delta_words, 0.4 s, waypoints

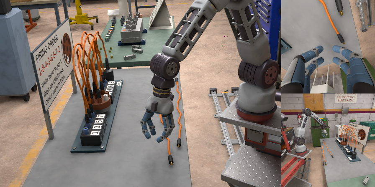R 5 667 1040, -17 98 -14, 85 8 -52, 24, tips 19 -20 147, 18 20 147, -18 20 147, -18 -20 147. Base. Camera 773, -3 43 90, 100 8 0

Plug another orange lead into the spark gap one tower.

R right 40 down 7 near 35 tipaway 10 ccw 28 tipright 7i500501499m500501500r500500500 B500500500
